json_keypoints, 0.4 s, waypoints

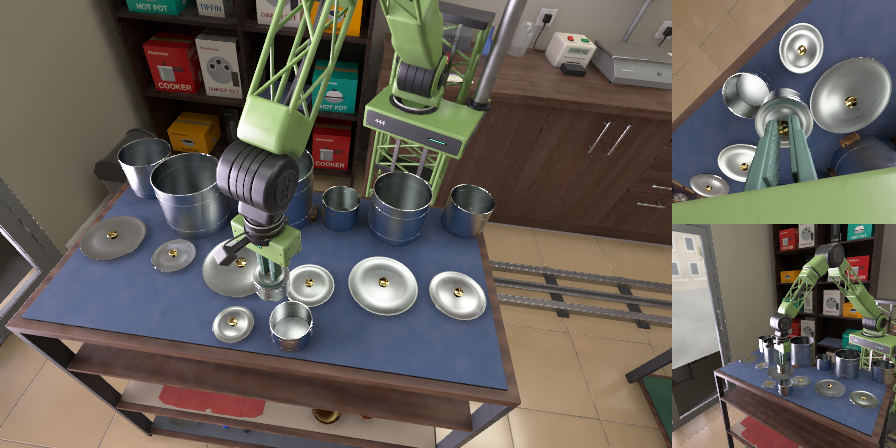R 911 35 1043, 0 0 -100, 0 -100 0, 13. Base. Camera 1209 311 1610, -62 -31 -72, -50 86 6
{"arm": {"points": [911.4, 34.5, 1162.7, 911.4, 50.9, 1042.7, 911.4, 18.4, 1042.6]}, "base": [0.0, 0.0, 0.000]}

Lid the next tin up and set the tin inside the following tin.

{"arm": {"points": [931.2, 84.1, 1159.8, 931.1, 94.3, 1039.8, 931.1, 73.9, 1039.8]}, "base": [-0.2, 0.3, 0.000]}
